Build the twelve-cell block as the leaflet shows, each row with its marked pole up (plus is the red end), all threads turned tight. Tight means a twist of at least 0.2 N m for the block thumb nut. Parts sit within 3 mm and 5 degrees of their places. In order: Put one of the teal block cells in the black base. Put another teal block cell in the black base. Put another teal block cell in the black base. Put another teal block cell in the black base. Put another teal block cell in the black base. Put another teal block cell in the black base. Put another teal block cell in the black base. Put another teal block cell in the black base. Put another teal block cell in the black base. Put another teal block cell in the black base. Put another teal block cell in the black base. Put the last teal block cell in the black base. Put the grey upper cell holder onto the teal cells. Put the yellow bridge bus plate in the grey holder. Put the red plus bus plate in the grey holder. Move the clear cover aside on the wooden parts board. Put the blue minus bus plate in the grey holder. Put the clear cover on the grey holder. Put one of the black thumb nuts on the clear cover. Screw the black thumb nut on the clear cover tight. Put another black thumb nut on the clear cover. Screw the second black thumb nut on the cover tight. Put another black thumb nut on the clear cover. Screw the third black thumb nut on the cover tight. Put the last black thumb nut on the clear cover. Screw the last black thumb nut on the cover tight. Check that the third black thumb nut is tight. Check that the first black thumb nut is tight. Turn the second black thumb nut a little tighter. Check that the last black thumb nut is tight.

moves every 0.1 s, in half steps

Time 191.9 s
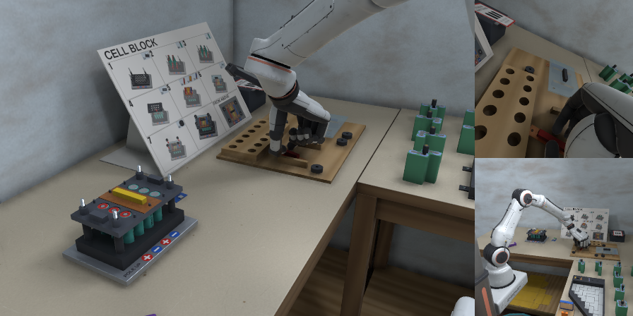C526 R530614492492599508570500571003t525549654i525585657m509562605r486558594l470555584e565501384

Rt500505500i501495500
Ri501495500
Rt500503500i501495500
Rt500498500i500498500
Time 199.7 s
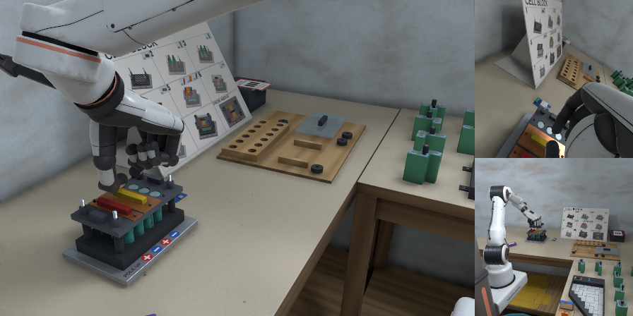C526 R457589410490599505547500588003t524549655i526585657m509562601r486559588l469557579e548496350

R572494585498470496500m499500503r500500503l500500502
R574498589498468496500m499500503r500499502l501500502
R572500587500468496500r500499502l501500502
R574500587500468496500m500500502r500499502l500500502
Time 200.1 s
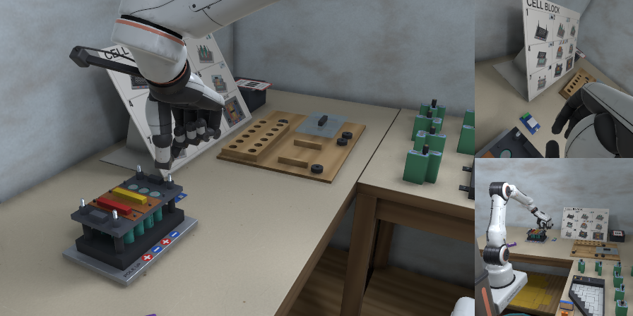C526 R474589431493600501521501598003t524549655i526585657m509562605r486558592l469557582e562490353

R576502587500468496500r500499502l500500502
R574502589502468496500
R574502589502466496500l501499501
R574500585502468496500l501499501
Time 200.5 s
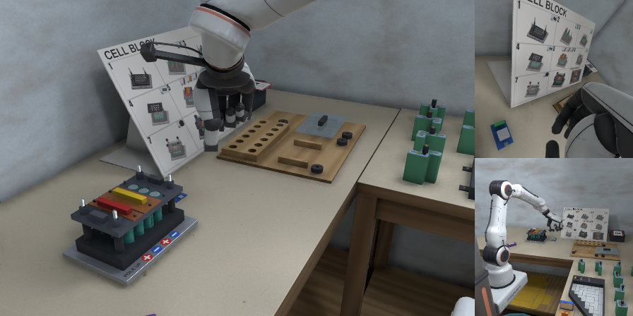C526 R490589450497600499496501600003t524549655i526585657m509562605r486557594l469556584e572487356

R576500587504468496500
R574502589504468496500
R570502587502468496500
R569500583502470496500
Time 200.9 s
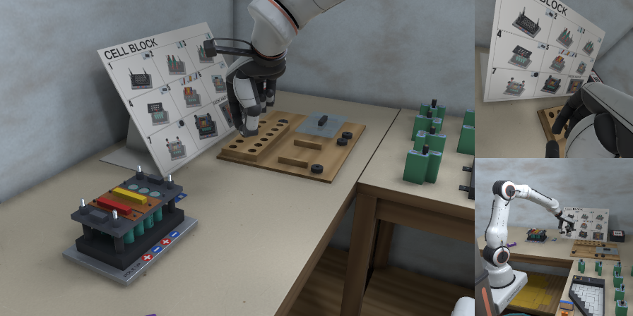C526 R505590469500600499471501596003t524549655i526585657m509562605r486557594l470556584e576487361

R567500579504472496500
R563500574504472498500
R563502572504474498500
R563502572504474496500
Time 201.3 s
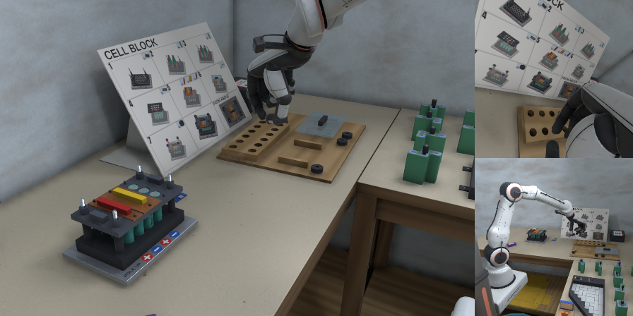C526 R519591485503600501452501588003t524549655i526585657m509562605r486557594l470556584e579490369

R563502572504472496500
R565502577504470498500
R567502579504470498500
R571502581504468496500
